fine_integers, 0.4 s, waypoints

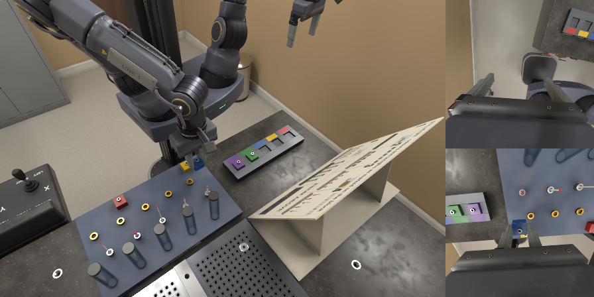R 392 -228 98, 0 0 -100, -12 -99 0, 29. L 311 301 239, 0 0 -100, 0 -100 0, 110. Base. Camera 762 -464 664, -48 43 -77, 67 74 0
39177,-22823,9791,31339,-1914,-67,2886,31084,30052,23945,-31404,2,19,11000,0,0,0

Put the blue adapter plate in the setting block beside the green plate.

43566,-8027,9750,31381,-1904,-42,0,31091,30100,23916,-31409,1,13,11000,3,4,4
